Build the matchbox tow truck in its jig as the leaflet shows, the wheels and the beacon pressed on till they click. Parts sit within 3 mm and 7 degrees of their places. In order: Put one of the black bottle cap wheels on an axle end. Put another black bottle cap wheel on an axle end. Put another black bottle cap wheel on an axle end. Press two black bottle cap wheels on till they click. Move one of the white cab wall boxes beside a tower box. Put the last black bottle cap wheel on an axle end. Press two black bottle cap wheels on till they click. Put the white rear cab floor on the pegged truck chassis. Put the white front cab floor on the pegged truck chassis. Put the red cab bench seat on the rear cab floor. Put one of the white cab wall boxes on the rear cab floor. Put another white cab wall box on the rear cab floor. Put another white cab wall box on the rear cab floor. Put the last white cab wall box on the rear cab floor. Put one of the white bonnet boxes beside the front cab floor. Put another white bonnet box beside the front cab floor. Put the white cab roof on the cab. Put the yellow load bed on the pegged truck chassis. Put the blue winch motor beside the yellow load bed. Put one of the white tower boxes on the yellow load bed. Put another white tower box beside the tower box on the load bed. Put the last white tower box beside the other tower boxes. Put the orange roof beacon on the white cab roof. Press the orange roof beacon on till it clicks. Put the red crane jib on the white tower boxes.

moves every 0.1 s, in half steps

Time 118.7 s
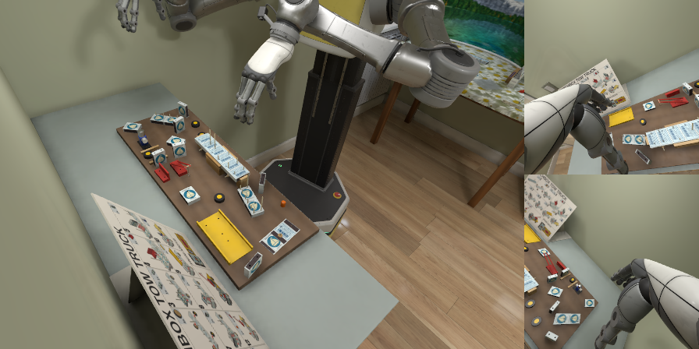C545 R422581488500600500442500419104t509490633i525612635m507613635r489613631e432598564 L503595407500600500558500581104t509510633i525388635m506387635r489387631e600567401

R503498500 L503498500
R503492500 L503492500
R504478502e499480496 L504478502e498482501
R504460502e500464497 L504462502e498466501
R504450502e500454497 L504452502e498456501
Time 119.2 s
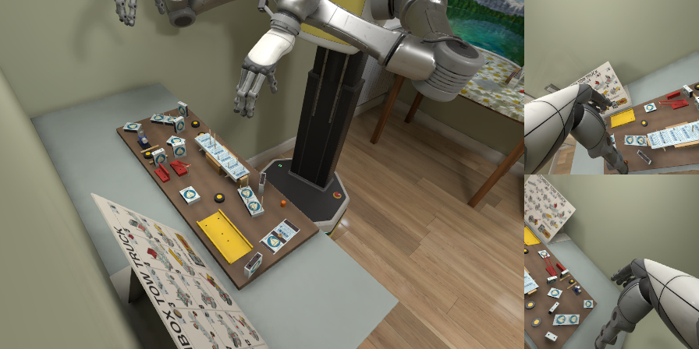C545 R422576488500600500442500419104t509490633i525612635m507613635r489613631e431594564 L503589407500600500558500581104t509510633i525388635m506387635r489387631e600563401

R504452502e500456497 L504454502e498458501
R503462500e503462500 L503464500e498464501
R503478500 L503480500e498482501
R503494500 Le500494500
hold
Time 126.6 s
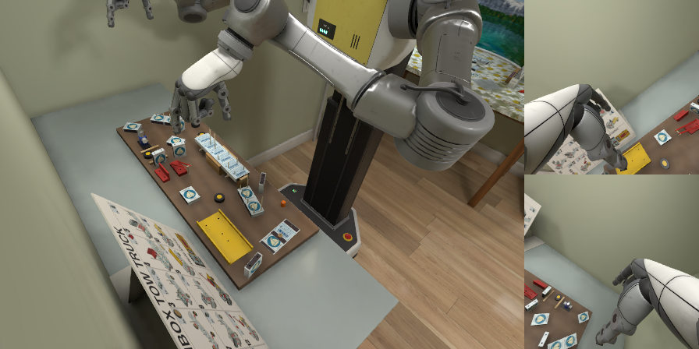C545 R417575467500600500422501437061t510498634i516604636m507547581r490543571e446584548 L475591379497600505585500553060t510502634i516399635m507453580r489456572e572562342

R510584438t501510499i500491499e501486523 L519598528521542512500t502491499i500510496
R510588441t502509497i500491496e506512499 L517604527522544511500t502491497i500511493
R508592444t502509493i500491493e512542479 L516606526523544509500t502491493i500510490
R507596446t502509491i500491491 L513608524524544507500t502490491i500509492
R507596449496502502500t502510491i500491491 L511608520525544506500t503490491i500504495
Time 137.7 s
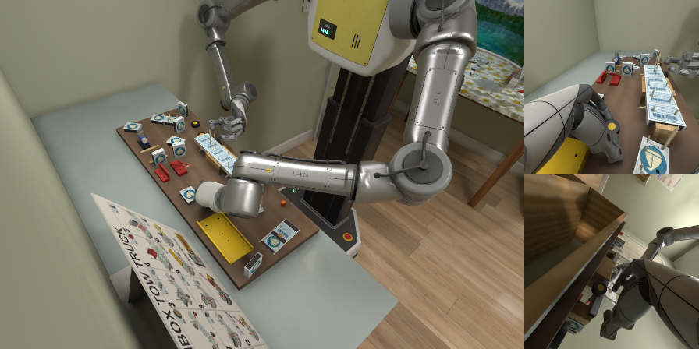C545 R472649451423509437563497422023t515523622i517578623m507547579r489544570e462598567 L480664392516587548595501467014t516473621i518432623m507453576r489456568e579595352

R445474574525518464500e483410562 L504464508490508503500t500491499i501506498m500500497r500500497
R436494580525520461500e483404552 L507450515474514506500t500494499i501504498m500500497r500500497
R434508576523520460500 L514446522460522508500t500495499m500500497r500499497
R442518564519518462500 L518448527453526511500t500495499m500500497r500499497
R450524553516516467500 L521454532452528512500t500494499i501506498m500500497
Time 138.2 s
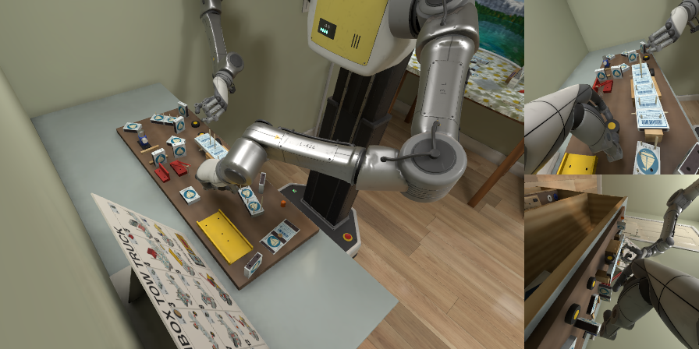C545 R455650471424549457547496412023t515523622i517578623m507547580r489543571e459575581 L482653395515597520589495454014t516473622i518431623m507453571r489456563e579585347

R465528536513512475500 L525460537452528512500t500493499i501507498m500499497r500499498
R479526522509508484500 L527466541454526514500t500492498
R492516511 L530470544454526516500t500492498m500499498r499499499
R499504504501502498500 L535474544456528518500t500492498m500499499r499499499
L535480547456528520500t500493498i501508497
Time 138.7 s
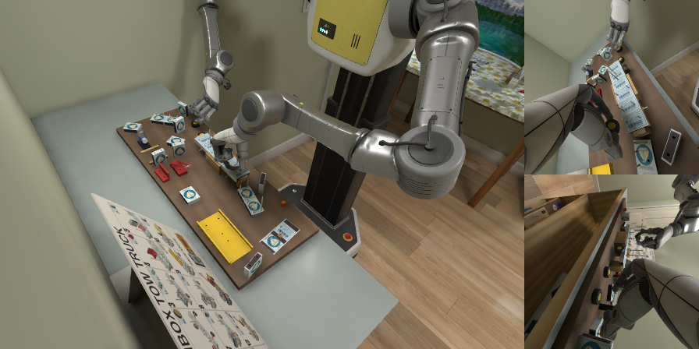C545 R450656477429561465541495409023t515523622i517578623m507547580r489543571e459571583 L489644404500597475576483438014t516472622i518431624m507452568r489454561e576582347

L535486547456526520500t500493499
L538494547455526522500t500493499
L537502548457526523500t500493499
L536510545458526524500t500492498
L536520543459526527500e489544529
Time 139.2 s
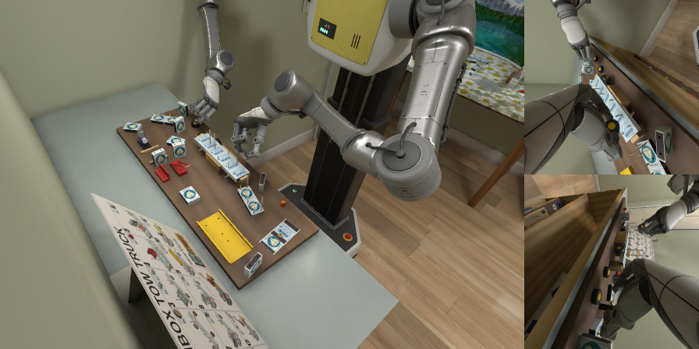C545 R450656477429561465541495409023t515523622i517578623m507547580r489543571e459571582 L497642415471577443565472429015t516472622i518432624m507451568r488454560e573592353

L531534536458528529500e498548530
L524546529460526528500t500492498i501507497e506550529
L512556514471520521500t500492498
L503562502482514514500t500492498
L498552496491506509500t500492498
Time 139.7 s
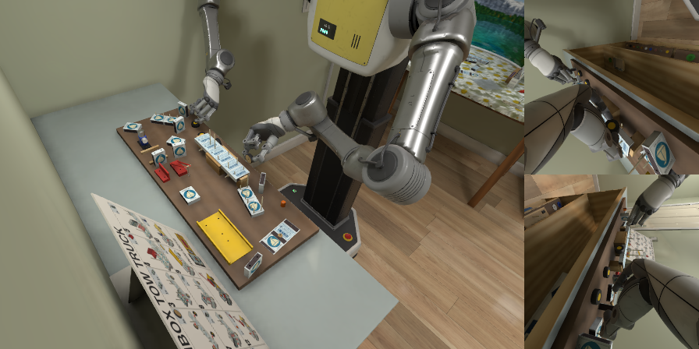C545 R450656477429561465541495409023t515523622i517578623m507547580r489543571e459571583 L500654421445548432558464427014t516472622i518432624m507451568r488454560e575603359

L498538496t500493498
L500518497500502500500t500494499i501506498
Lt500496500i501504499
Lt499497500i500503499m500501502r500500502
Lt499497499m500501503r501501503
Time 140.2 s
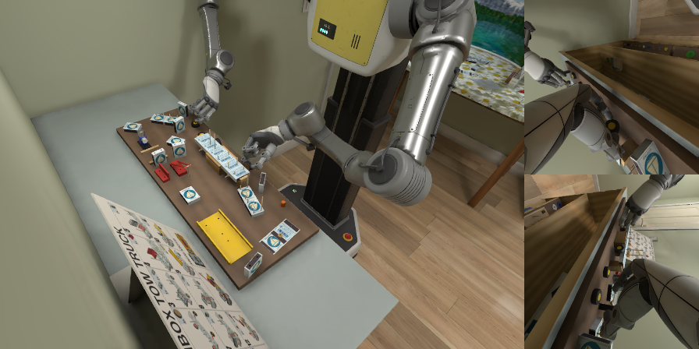C545 R450656477429561465541495409023t515523622i517578623m507547580r489543571e459571583 L499659420443547432557463427015t516473622i518431624m507452568r488454561e577605360

Lt500496499m500501503
Lt500496499m500500502
R504498498
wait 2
Lt500496499m500500501r500500501
Lt500496499
Lt500496499
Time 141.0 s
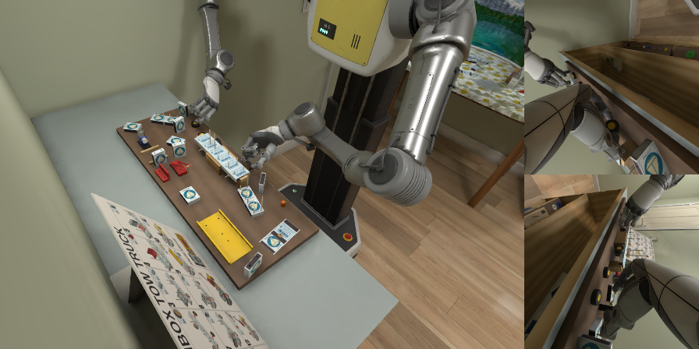C545 R450656477429561465541495409023t515523622i517578623m507547580r489543571e459572582 L499659420443547432557463427015t516473622i518431624m507452572r489455564e577605360

R503508500 L502500501t499497500i501504499
R503526500502500501500 L500502500500498500500t499497500
R503534500e496522485 L498502499t499497499
R504528501e496518488 L498500499498498499500t499496499
R503518500 L498498496t499496499
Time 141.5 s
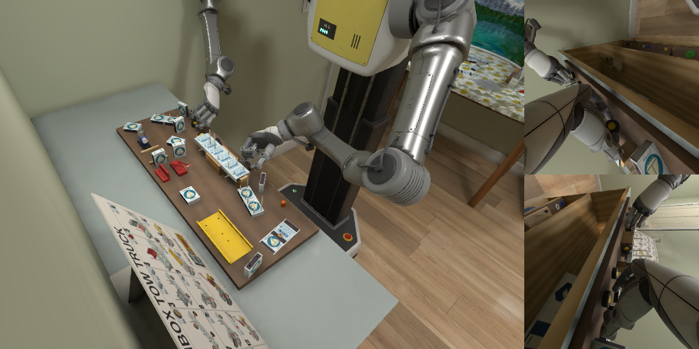C545 R450662477429561466541496409023t515523622i517578623m507547580r489543571e459576580 L499659420444547432558463427015t516473622i518431624m507452572r489455564e576605361

L498498496500500500500t499496499
L499498494t499496499
L497498493t499496499
L495498494t499496499
L493498495t499496499e492490497
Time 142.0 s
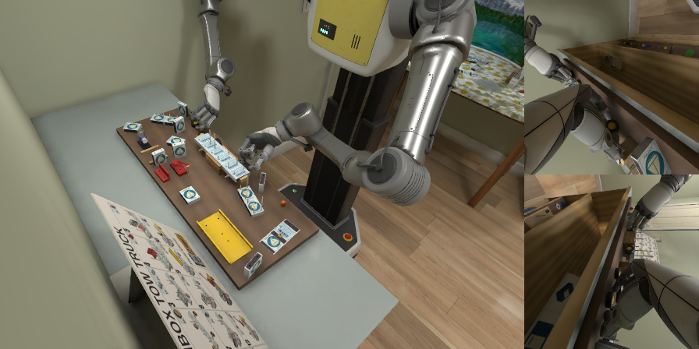C545 R450663477429561466541496409024t515522622i517578623m507547580r489543571e459576580 L497659419444547432558463427015t516473622i518431624m507452572r489455564e576604360

L498498496t499496499e492490497
Lt499496499
L501500498t499496499
Lt499496499
Lt499496499
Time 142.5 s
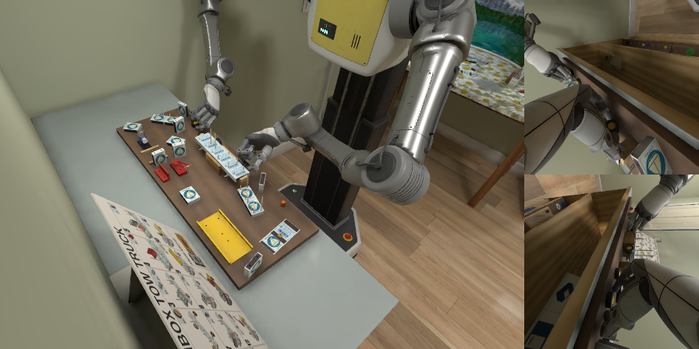C545 R450663477429561466541496409024t515522622i517578623m507547580r489543571e459576580 L496659418444547431558463427015t516473622i518431624m507452572r489455564e575603360

Rt500502500i500498500 Lt499498500i500502499
R504500501501500498500t501505500i501496500 L504496501t500499500i500501500
Ri501496500 Lt500501500i500499500
Ri501496500
Rt501505500i500496501 Lt500501500i500499500
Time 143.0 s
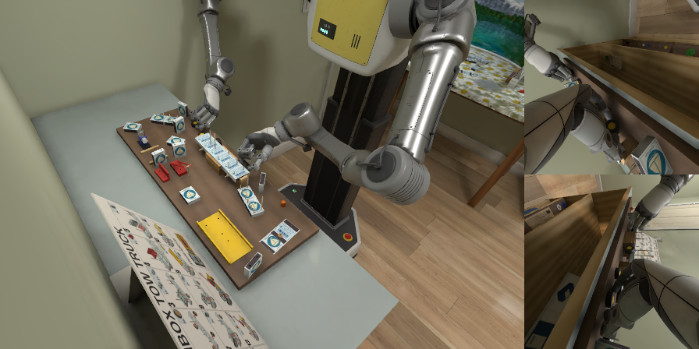C545 R450663477429562466541497409020t515524622i518574623m507547580r489543571e459576580 L497659418444547432558463427017t516474622i518430624m507452572r489455564e575603360

Ri500496501 Lt500501500i500499500
Rt501505500i500495500 Lt500503500i500496500
R504502498t501506500i501494500 Lt499504500i499494499m500500503r500501502
Ri501494500 L500494500i499494499m500501505r500501505
Rt501506500i501494500 L503480500500498500500t500501500m500501506r500501505
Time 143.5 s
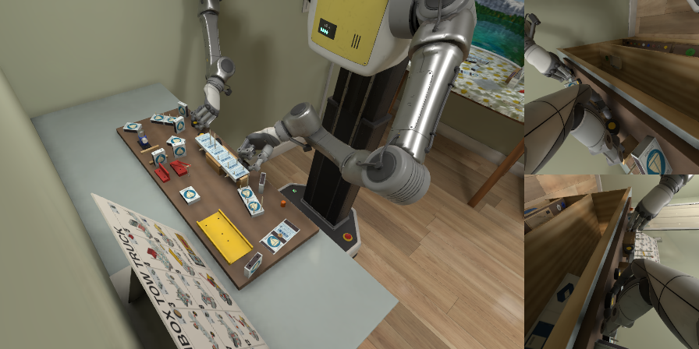C545 R450663477429562466541497409016t516526623i518570625m507547580r489543571e459576580 L497658418444547432558463427023t515478622i517424624m507453575r489456566e575603360

Rt500503499i500497498 L504464501504492498500t500499500r500501504
Rt500506498i501494497m500500498r500500498 L506452499515478493500t501498500m500500503r500501503
R502498501t501509497i502491495m500500496r500500497 L506446495523466489500
R503484500t501509498i502491497r500500497 L510448493525458489500e487502508
R503462500t500509498m500500497r500500497 L513450489527456490500
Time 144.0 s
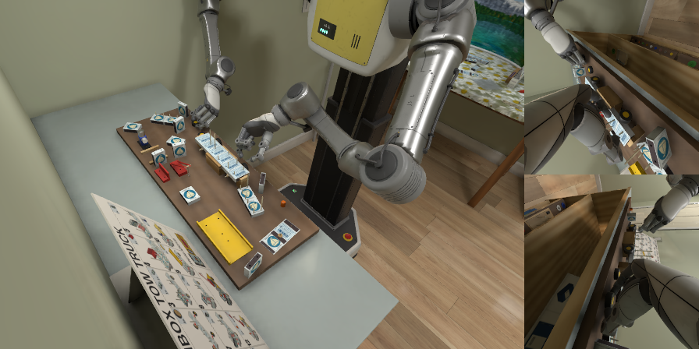C545 R450662477429562466541497409014t516527622i519568623m507547577r489543568e459575580 L498647417464560429571468437022t515476622i517422623m507453580r490457571e573603360

R504434498500500500500t500506499i500495499m500500497r500500497 L516452484529456491500
R505416489503500495500t500504499i500497499m500500497r500500497 L519456479529456494500
R510412465513500482500m500500497r500501497e469432481 L523462475527456497500
R515416442524502470500t500505499i501495498m500501497 L524468473527458497500
R521430422529502462500t500506499i501494498r500501498 L524472470527458500500
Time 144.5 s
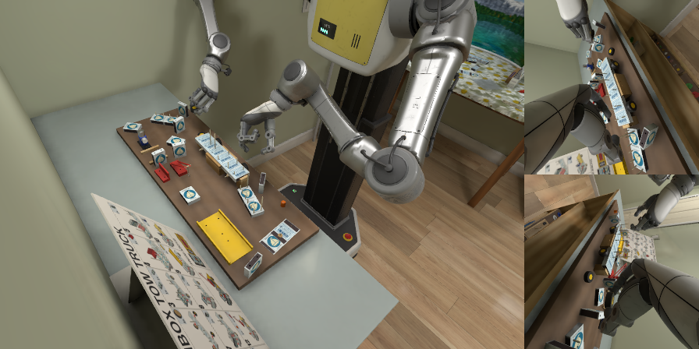C545 R452643470438573473540500408014t516527622i518569624m507547572r489544564e452559577 L504637412495580440589477462022t515476622i517422623m507453580r490457571e577606361

R527448414533502460500t500507499i501493497m500501497r500501498 L526474467528458503500
R532460407536504459500t500508499i501492497 L529476466527458504500
R534468401539504459500t500508498m500501498r500501498e439414331 L531480463528458505500e549510493
R535476399539504459500t500508498m500501498e456402314 L532484462527458507500e556510493
R533482398539504459500t500508498r500501499e479398306 L533488460526458509500e563512498
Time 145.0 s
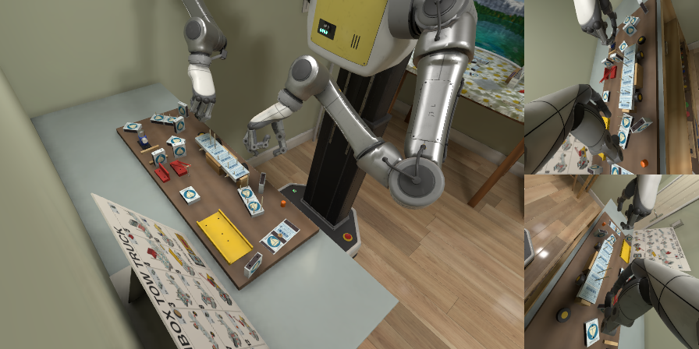C545 R461635447470595502541515410015t516528622i518568624m507549569r489546561e436539539 L512632404510593465599487494022t515476622i517422623m507453580r490457571e590609360

R530488409534504466500e500402316 L530492468522462511500e559514503
R526492423528504471500e524406328 L527496472517470510500
R519496432525504476500e536426346 L523498477515474510500
R517502431526504477500e530482374 L523500477515472510500e555544539
R525510427529504474500e518548402 L525502476516468512500e559580583
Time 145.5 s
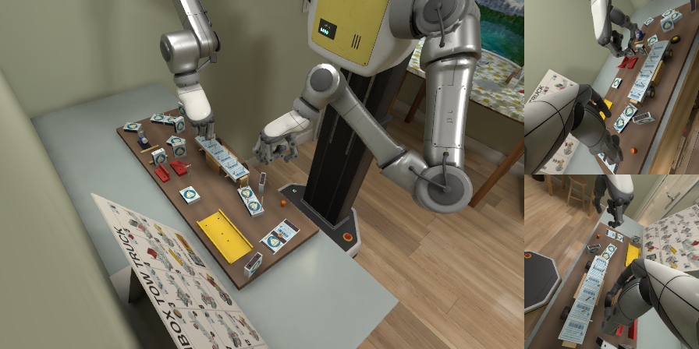C545 R467634426496596528544527415015t516528622i518568624m507549568r489546560e441521497 L519632396509599486597494522022t515476622i517422623m507453580r490457571e605615364

R532518424532504469500 L526508474518468513500e559586601
R534530418536502467500 L526516474515468513500e562558578
R537544416537502465500 L525522476511470513500
R534564431536504467500 L516514484506482509500
R528578456529504474500
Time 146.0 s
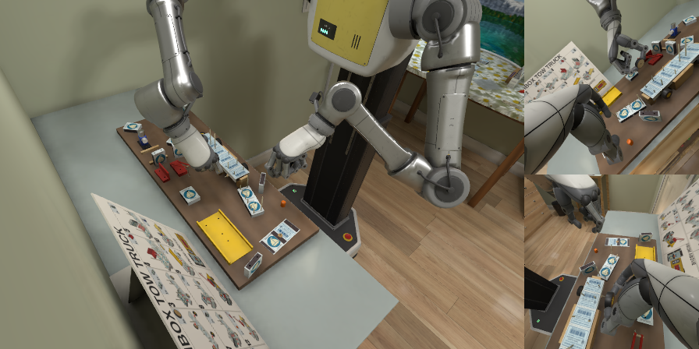C545 R477643406524579557553539424015t516528622i518568624m507549568r489546560e450551470 L524635390500600501589500546022t515476622i517422623m507453580r490457571e620628381

R519576487515502486500
R511564505e530558475
R504546512e515532489
R503530510e510522493
R501514506t500507499i501493498
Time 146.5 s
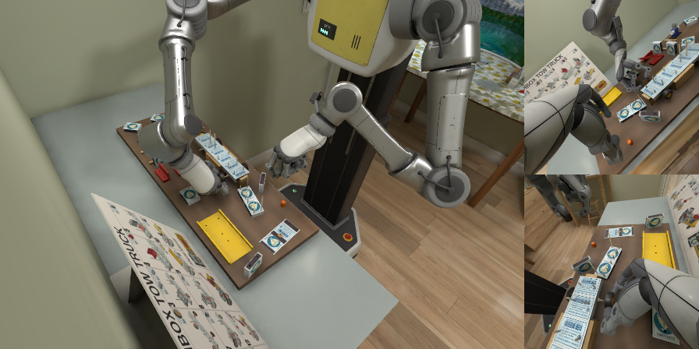C545 R481659405530573562555540427015t516528622i518568624m507549568r489546560e457566464 L524635391500600500589500546022t515476622i517422623m507453580r490457571e621628381

Rt500504499i501496499m500500501
Rt500503499m500499502r500499502
Rm500499503
Rt500504499m500499503r500499502
R500498503r500500502
R499498504 L499498504
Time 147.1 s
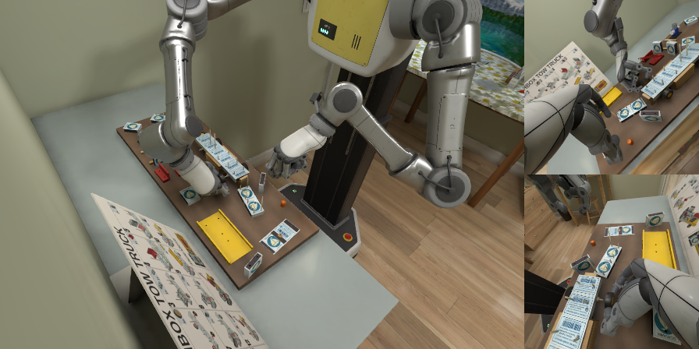C545 R480659405529573562555540427015t516527622i518569624m507548571r489545563e457566464 L524636390500600500589500546022t515476622i517422623m507453580r490457571e621628381

R498498506 L498500506
hold
hold
hold
R502500504502504501500
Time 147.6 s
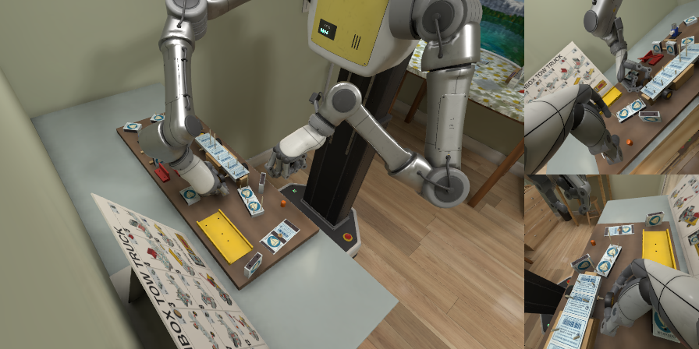C545 R480659405529573562555540427015t516527622i518569624m507548571r489545564e457566464 L524636391500600500589500546022t515476622i517422623m507453580r490457571e620629381

R504500505503506500500
R505500506
R506498509
R506498509
R507498507
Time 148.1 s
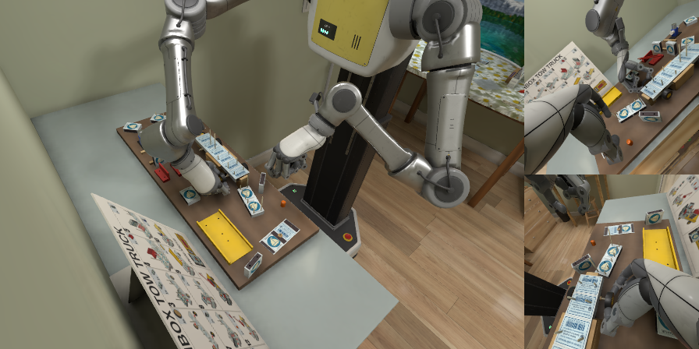C545 R481660406531572562553541426015t516527622i518569624m507548571r489545564e456566465 L524636391500600500589500546022t515476622i517422623m507453580r490457571e620629381

R508498506
R507498507
R507498507
R509498509
hold
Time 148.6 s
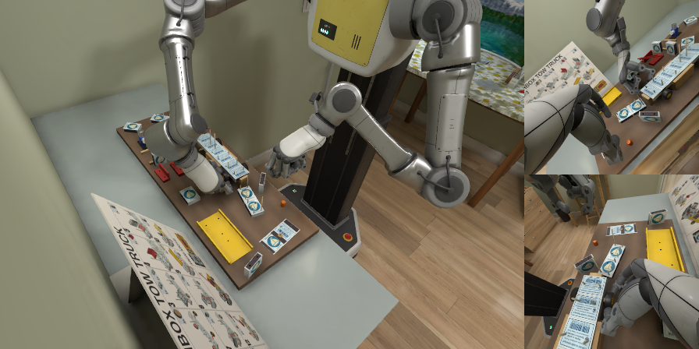C545 R483660407531572562553541426015t516527622i518569624m507548571r489545564e455565466 L524636391500600500589500546022t515476622i517422623m507453580r490457571e620629381

hold
hold
R500496503t500502500i500498499
Rt500501500i500499500
Rt500499500i500501500
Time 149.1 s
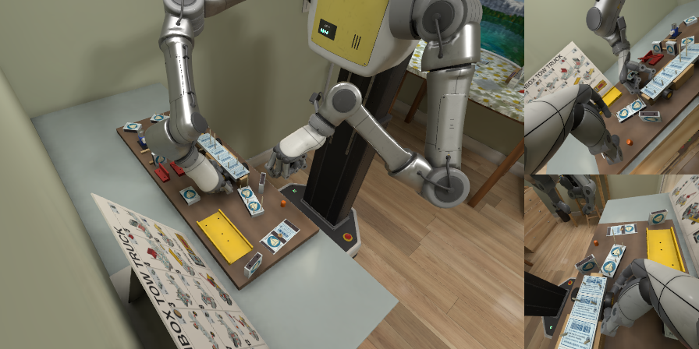C545 R483660407531572562553541426015t516527622i518569624m507548571r489545564e455565466 L524636391500600500589500546022t515476622i517422623m507453580r490457571e620629381

hold
Rt500499500i500501500
Rt500498500i500501500
Rt499495500i499505500
R500496503t499496500i499507499m500499504r500499504
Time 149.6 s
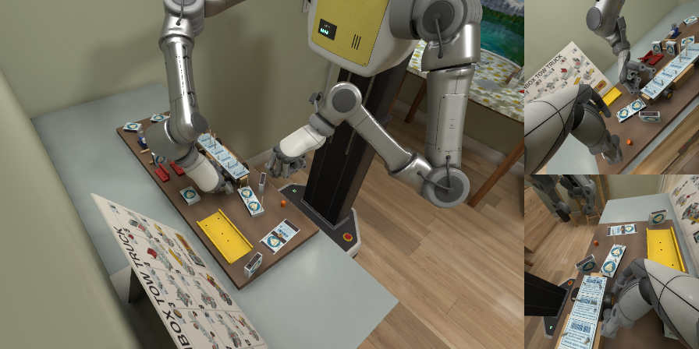C545 R483659407531572562553541426020t515524622i518572624m507548571r489545564e455565466 L524636391500600500589500546022t515476622i517422623m507453580r490457571e620629381

R499484502t500498500m500500506r500499505
R497472500497498500500t500501500m500500506r500499505
R498460499493486503500t501502500m500500504r500499503
R502456501488472504500m500500503r500499502e499468492
R505460503482460504500
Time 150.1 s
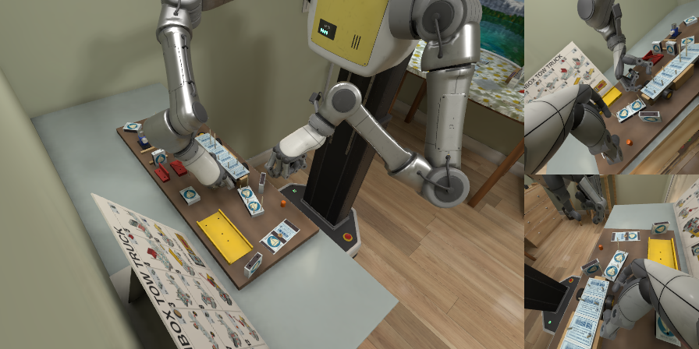C545 R482652407524576561560538430023t515523622i517578623m507547579r489544570e453559466 L524636391500600500589500546022t515476622i517422623m507453580r490457571e620629381

R505468503479454505500t500501500r500500501
R507472505479452502500
R508474506478452499500e501486496
R507474507478452499500
R506474509480452498500
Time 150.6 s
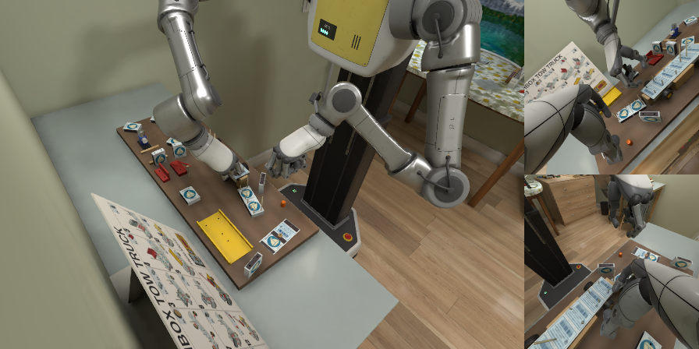C545 R483645407497587549585528455022t515524622i517578623m507547580r489544571e452553467 L524636391500600500589500546022t515476622i517422623m507453580r490457571e620629381

R507474510479452495500
R509476511479452492500
R510478514480452491500e494496508
R513480516483452490500
R516486519483452490500
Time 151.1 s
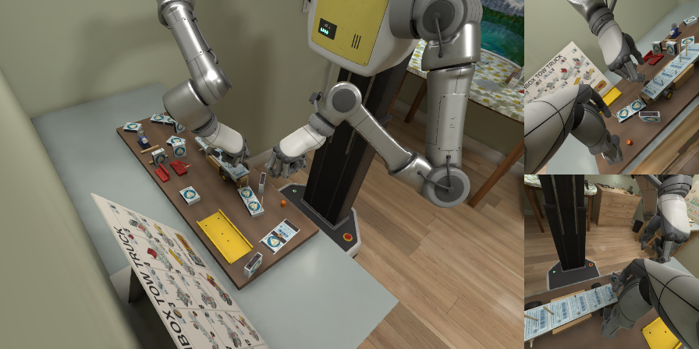C545 R485640409486595526598516494022t515524622i517578623m507547580r489544571e450551470 L524636391500600500589500546022t515476622i517422623m507453580r490457571e620628381

R517496522482454487500
R515502520483454486500
R513508519487452484500e502522501
R511512515487452484500e505524496
R510516514488454482500e507528493
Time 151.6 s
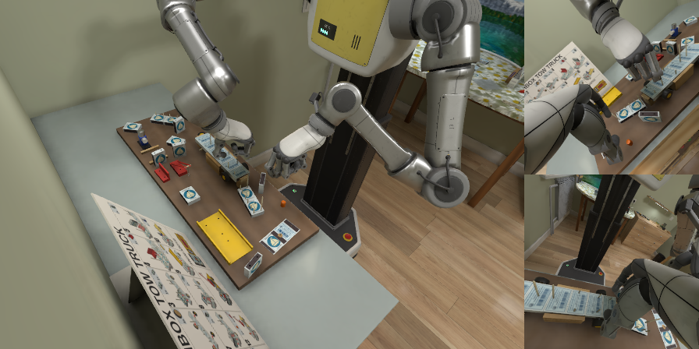C545 R489641412492600506593505536022t515524622i517578623m507547580r489544571e449556473 L524636391500600500589500546022t515476622i517422623m507453580r490457571e620629381

R506520512492458484500
R504520508494466488500
R504514505496482492500
R502504504500494497500
hold
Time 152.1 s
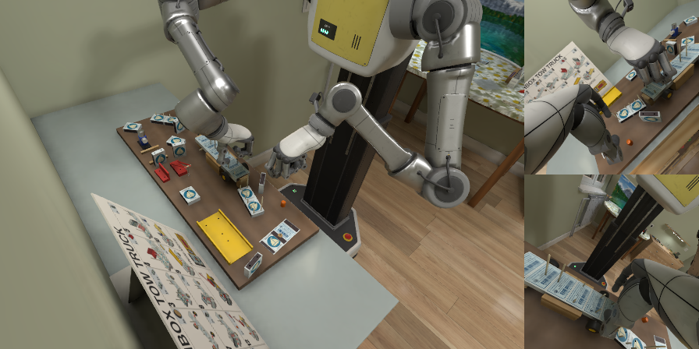C545 R490645413502600500582498557022t515524622i517578623m507547580r489544571e450561472 L524636391500600500589500546022t515476622i517422623m507453580r490457571e620629381

hold
R500500503t500498500i500502500
Rt499495500i499505500
Rt498491504i499508504
Rt498490506i499510507
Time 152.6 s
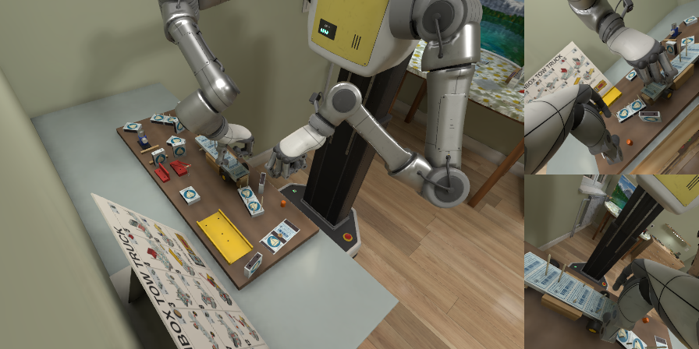C545 R490646414501600501582498557032t514517625i516585626m507547580r489544571e450561472 L524636391500600500589500546022t515476622i517422623m507453580r490457571e620629381

Rt497487510i500511510
Ri500509508
Rt498489504i500509504
R500502503t498491501i500510501
R499516502t499494500
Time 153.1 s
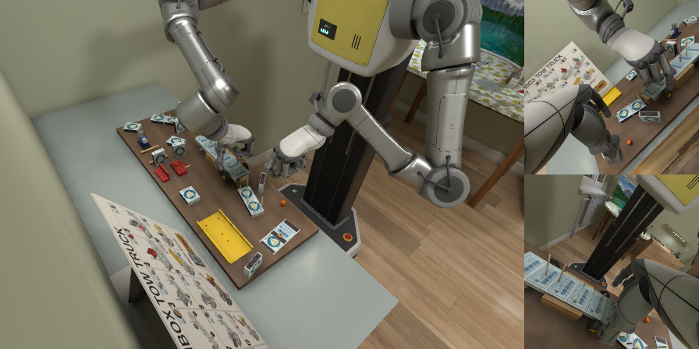C545 R490646413501600501582499557058t510501634i516602635m507547580r489544571e450561472 L524636391500600500589500546022t515476622i517422623m507453580r490457571e620629381

R497532500500500503500t499496500
R499540502
R500538503
R500528503
R500520503
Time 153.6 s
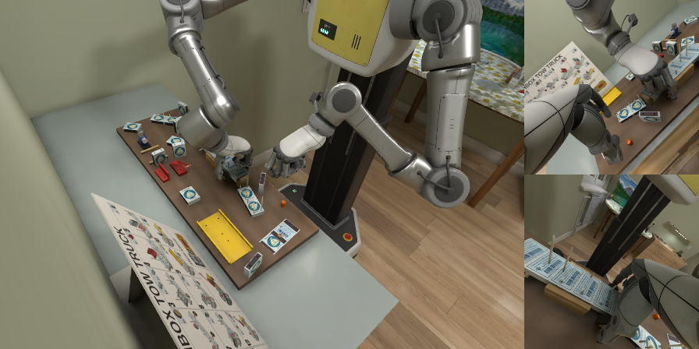C545 R490656413500600501582499557061t510498634i516604635m507547580r489544571e453568471 L524636391500600500589500546022t515476622i517422623m507453580r490457571e620629381

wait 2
R500498503
hold
Rt500503500i500498500
R502500504498500499500t501506500i500494500
hold
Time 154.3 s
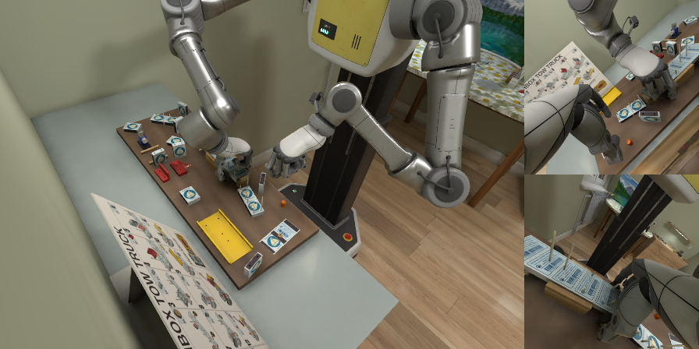C545 R490657413501600501582499557055t511502634i516600635m507547580r489544571e453569471 L524636391500600500589500546022t515476622i517422623m507453580r490457571e620629381

Rt501505500i500495500
R502498504i500494499
Rt500509501i500491501m500500499
Rt501522499i501480500m500500497r500500497
Rt502536497i502467498m500500496
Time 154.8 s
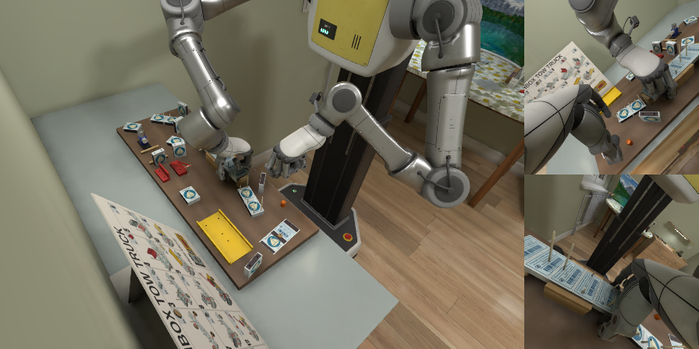C545 R490657414501600500582499557051t511505634i516596635m507547578r489544569e453569471 L524636391500600500589500546022t515476622i517422623m507453580r490457571e620629381

Rt502539495i503463496r500500497
Rt502539494i503462494m500500497r500500497
Rt502539494m500500497r500500497
Rt502539494m500500497r500500497
Rt502538494m500500497r500501497
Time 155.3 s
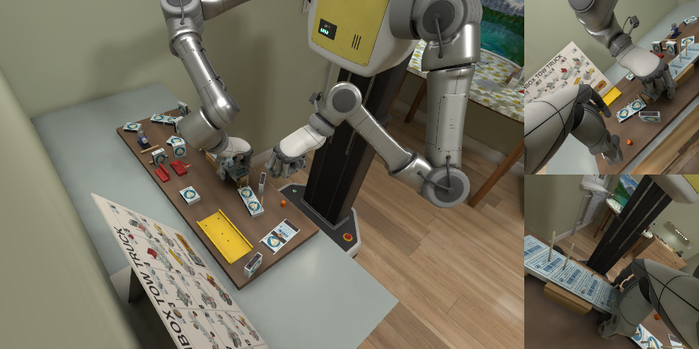C545 R490656414501600500582499557048t511506634i516595636m507547573r489544565e453569471 L524636391500600500589500546022t515476622i517422623m507453580r490457571e620629381

Rt502539493m500500497r500501497
Rt502539493m500500497r500501497
Rt502538494m500500497
Rt502538494m500501497r500501498
Rt501529497i502472497m500501499r500501499
R500498503t500510500i500491500m500500501r500500501
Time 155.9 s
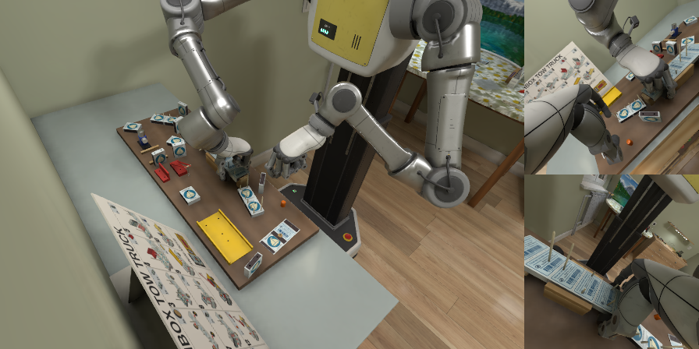C545 R490657414501600500582499557049t511506634i516595636m507548568r489546561e453569471 L524636391500600500589500546022t515476622i517422623m507453580r490457571e620629381

Rt500499500i500501500m500499502e503496492
hold
Ri500501500
Rt500501500
Rt500498500i500502500
Rt499494500i500506500m500500503r500499503
R500494503t499494500i500506500m500500506r500499505
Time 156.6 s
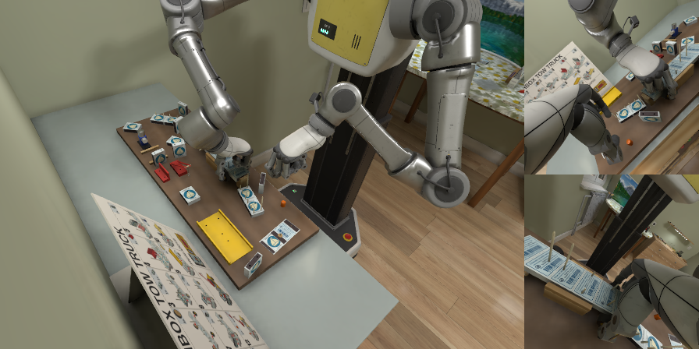C545 R490656414501600500582499557055t511502634i516600636m507547571r489545563e453568471 L524636391500600500589500546022t515476622i517422623m507453580r490457571e620629381

R500482503t499497500i500503500m500500507r500499506
R498468503500502500500m500500506r500499505
R493454507501516498500t500501500m500500504r500499504
R482446512501534498500
R468448517500546500500t500501500e460464560
